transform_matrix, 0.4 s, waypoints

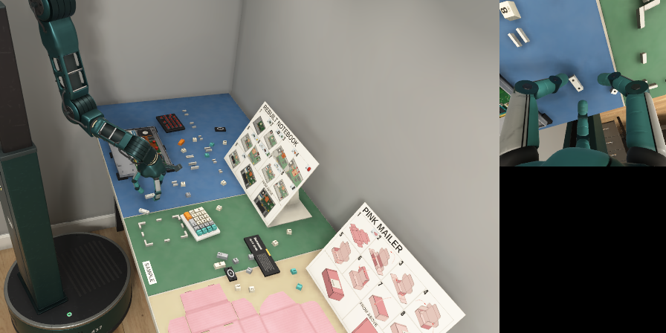R 246 -290 43, 0 0 -100, -93 -36 0, 54, tips 0 -35 153, 31 18 153, -30 18 153. Base. Camera -370 -1361 1139, 57 56 -61, 76 -63 14
matrix: 0.360 -0.933 -0.002 0.246 -0.933 -0.360 0.003 -0.290 -0.004 0.001 -1.000 0.043; gripper: 0.054; thumb: 0.000 -0.035 0.153; index: 0.031 0.018 0.153; middle: -0.030 0.018 0.153
base: 0.000 0.000 0.000

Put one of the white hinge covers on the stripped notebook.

matrix: 0.368 -0.930 -0.002 0.246 -0.930 -0.368 0.003 -0.290 -0.004 0.001 -1.000 0.013; middle: -0.031 0.017 0.153
